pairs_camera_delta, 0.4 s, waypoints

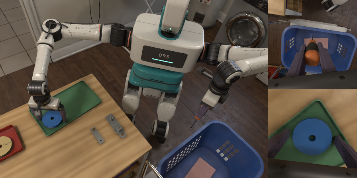R -424 152 1064, -8 60 80, -100 -9 -3, 120. L 287 99 871, -8 60 79, 58 -61 53, 29. Base. Camera 999, 9 -60 -79

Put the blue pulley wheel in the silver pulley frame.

R: position x=+0 y=+2 z=+3 rotation rx=-0.1 ry=+0.0 rz=+0.0 | L: position x=+0 y=+0 z=+0 grip=-29 | base forward=+0 left=+0 turn_left=+0.0
